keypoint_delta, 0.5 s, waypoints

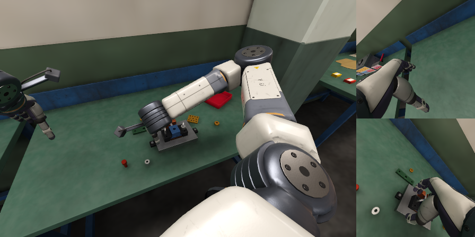R -96 454 394, 9 99 9, -38 -4 92, 64, tips 15 7 124, 24 86 125, 7 86 125, -10 41 65, -22 40 58. L -412 328 318, 0 100 0, 72 0 -69, 96, tips 15 12 123, 21 -106 124, 4 -106 125, -13 -107 122, -28 -104 102. Base. Head -46 43. Camera 580, 0 68 73, 100 0 0

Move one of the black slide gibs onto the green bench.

R525508558519496510519495510t500500500i500500500m500500500r500499501l500499501 L500500500 B500500500
